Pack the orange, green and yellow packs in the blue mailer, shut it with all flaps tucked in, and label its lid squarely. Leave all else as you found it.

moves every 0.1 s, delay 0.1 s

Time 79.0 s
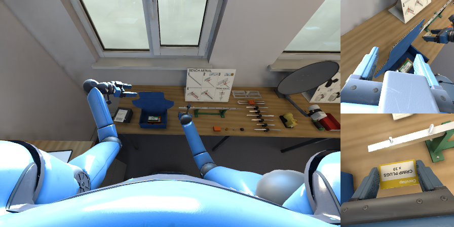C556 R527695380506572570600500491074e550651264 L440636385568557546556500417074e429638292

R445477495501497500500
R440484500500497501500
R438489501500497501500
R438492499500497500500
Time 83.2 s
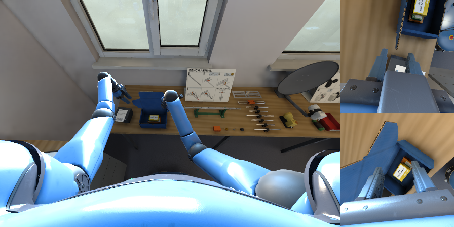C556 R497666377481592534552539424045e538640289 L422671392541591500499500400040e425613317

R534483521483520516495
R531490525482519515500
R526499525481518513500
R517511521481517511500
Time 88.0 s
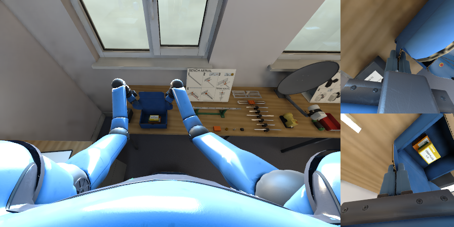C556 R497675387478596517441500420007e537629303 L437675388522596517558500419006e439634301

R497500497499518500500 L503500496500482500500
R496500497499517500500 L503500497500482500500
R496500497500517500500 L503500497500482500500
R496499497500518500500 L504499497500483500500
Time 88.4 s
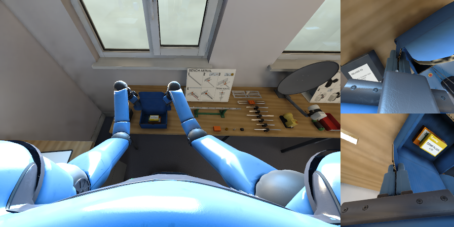C556 R495675386483596522421500439007e535631300 L438675387517596522578501438006e441637297

R496499497500518500500 L504499497500483500500
R496499497500518500500 L504499498500482499500
R496500498500517500500 L504500498500482499500
R496500498500517500500 L505500498500482500500
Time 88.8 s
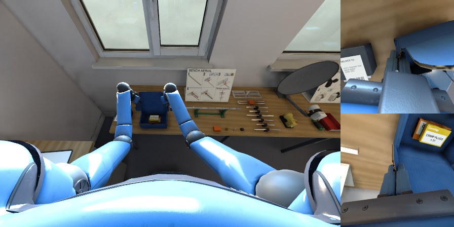C556 R494675385490596526407501462007e533631299 L440675386511596526592500461006e444639294

R496499498500518500500 L505499498500482500500
R495500496502517501500 L504500497502483499500
R495501495505516501500 L504501495505484499500
R496501493507515501500 L504501492507485499500
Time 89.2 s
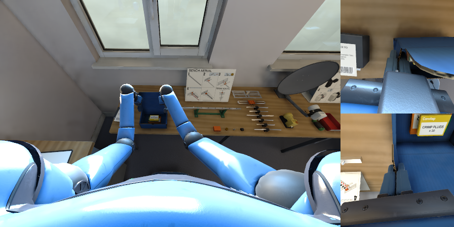C556 R492676384497595531401501488007e531633296 L442676384503595531599501487006e446642289

R496502491509514501500 L504502491509486499500
R496504490512512501500 L503504490512488498500
R497505489515509501500 L503506489515491498500
R498506488516505501500 L502507488516495498500
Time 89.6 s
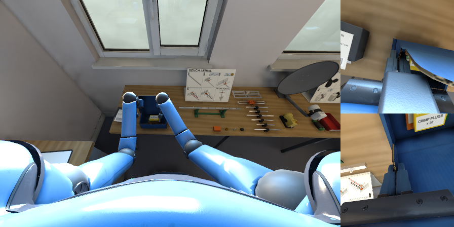C556 R491677380503588547400499507007e531639285 L443677380498588548600499506006e448648276

R499508488517502501500 L501508488517498499500
R499509488518501500500 L500510488518499499500
R500509489517500499500 L500511488518500500500
R500510490517499499500 L500511489517501500500
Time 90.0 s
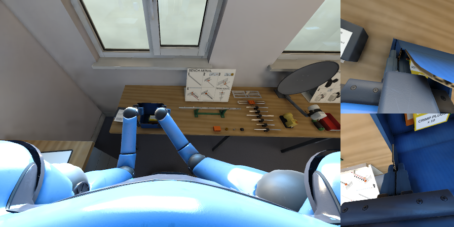C556 R491681375503572569400497509007e537647271 L443681376497572570600496507006e449653256

R499511490517500500500 L500512490517501499500
R499511490518500500500 L500513490518500499500
R500512491517500500500 L501513491517500500500
R499511493514499500500 L500512492514500500500
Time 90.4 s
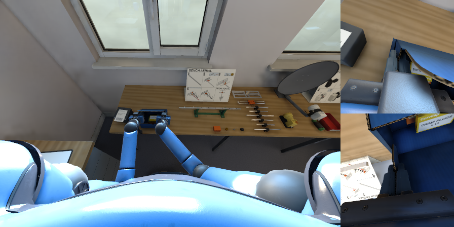C556 R491686371503551586400494507007e542650262 L443686372498551586600494506006e450653241

R499509495512499499500 L500510494512500500500
R499505497 L500507497507500500500
R499502499502500500500
hold
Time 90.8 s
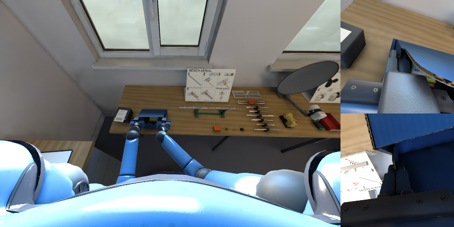C556 R491689370503541591400494506007e543651259 L443688370498540591600493505006e450653237

hold
R502499500500497497510
R504499500499495494520
R505499501499495493500
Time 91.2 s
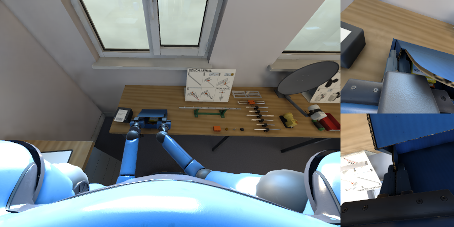C556 R491689370501541591400498502007e545651258 L443688370498541591600493505006e450653237

R505499501500495495500
R503499500500497497500
R501499498
R500495490
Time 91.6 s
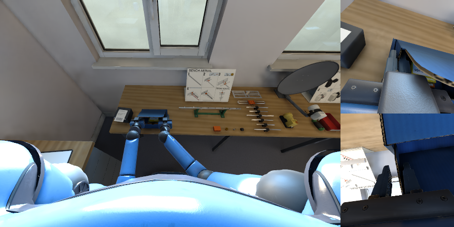C556 R492688370499541591400503497027e546652257 L443688370498540592600493505006e450653238

R501492481
R506489475
R514489475500501501500
R524491483496503503500
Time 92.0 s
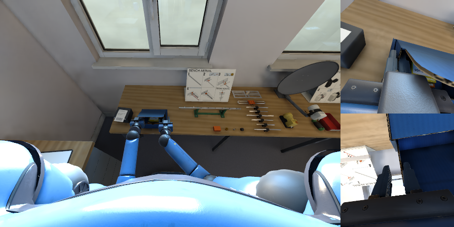C556 R496684360499541591400502498027e552653250 L443688370498540592600493505006e450653238

R530493492491506507503
R521493498486510512500
R508493500482513515504
R501491501479515517500
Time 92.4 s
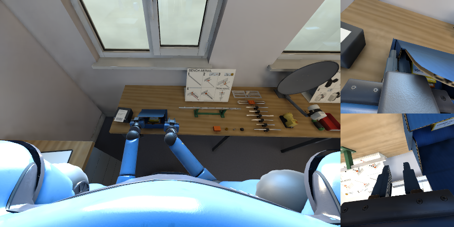C556 R504681358502559581402487512028e554653249 L443688370498540592600494505006e450653238

R499491501478515517505
R499491501478515517500
R499491500479515518500
R499490500479515518500
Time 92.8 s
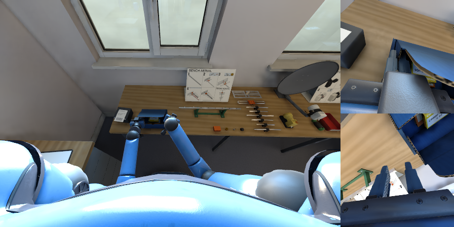C556 R504677358499582557413471541033e547651260 L443688370498540592600494505006e450653237

R498490500478515517504
R498490500478515517500
R498489500479514517500
R497488499479514517500
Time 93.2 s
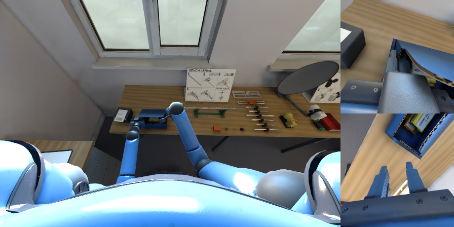C556 R503673357485595529434469568037e544647274 L443688370498540592600494505006e450653237

R496487499479515518503
R494488500479515518500
R492489500479514517500
R486490498479514517500
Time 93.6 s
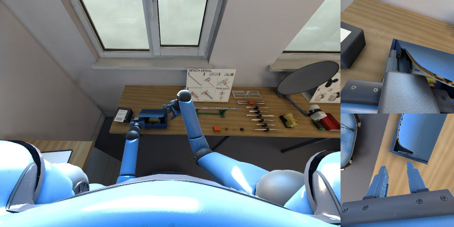C556 R500667357464593503459481589040e544643285 L443688370498540592600494505006e450653237

R479492498479515518500
R474493498479515518500
R473493498479514518500
R473493498479514518500
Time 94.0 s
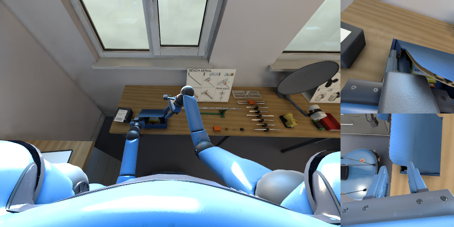C556 R490664356439578485482504598040e545640290 L443688370498540592600494505006e450653237

R473493499479514517500
R471493500480514517500
R469493500483513515500
R468496500490508509500
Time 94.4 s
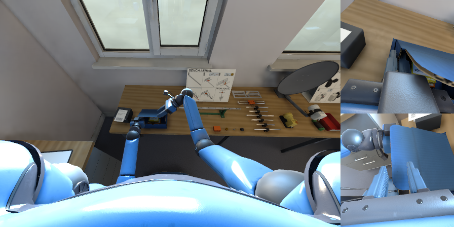C556 R477661355419556479498532595040e545640291 L443688370498540592600494505006e450653237

R469499500496503504493
R477503500
R486507500 L500500500500500500510
R494506500 L498500500500502503508
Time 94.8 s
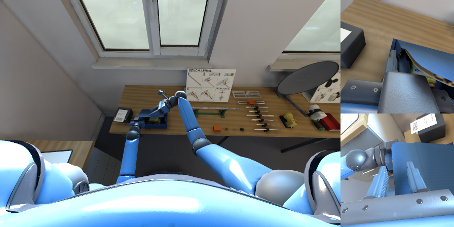C556 R467662355417552479499536593040e542638292 L443688370498540592600494505006e450653237

L497500500500504505520
L496500500500505506500
L497499500500504505500
L498499500500502503500
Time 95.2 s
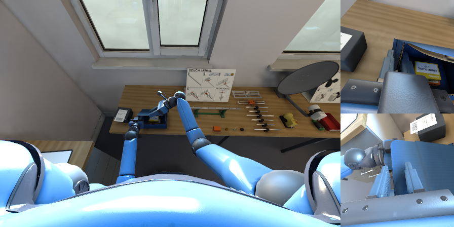C556 R467662355417552480499535594033e541639292 L442689370500540592600502499026e450653238

L499499499
L500497493
L500494486
L500492482
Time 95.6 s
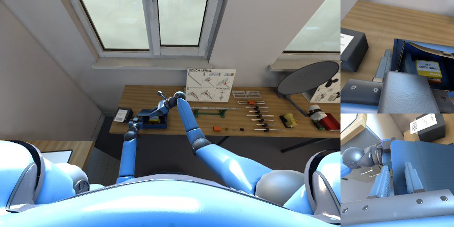C556 R467662355417552480499535594033e541639292 L442687367501540591600503498026e451652234

L498491480
L491492482499500500500
L483493488498500500500
L477488503494503499500
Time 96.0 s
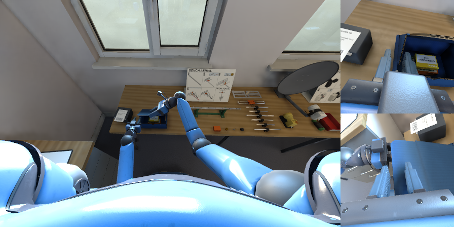C556 R467662355417552480499535594033e541639292 L438684360501542591600503498026e453651228

L477481518488506498500
L483477529479504497500
R500500501 L493480533472501498519
L508489538471499500500
